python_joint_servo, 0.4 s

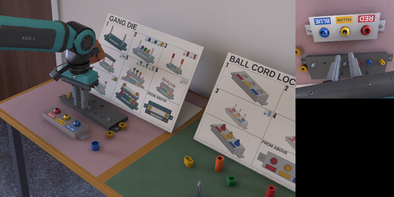R joints 16 -5 116 0 69 -10, 567 -150 56, 0 0 -100, 12 99 0, 18. Camera -413 -825 837, 77 35 -54, 43 -90 3
arm.servo_j([0.287, -0.080, 2.019, -0.002, 1.200, -0.168])
arm.gripper.move(0.018)

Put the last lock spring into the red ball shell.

arm.servo_j([0.293, -0.030, 1.967, 0.004, 1.197, -0.569])
